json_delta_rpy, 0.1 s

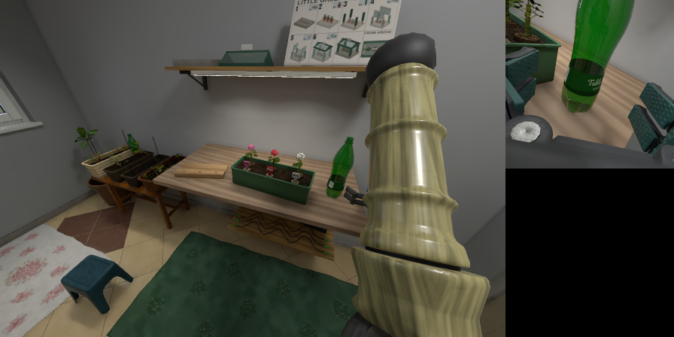R 426 -710 131, 98 -20 -7, -20 -98 -1, 112. Base. Head -28 31. Camera 130 -43 579, 76 -40 -52, -47 -88 0

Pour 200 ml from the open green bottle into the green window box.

{"done": true}
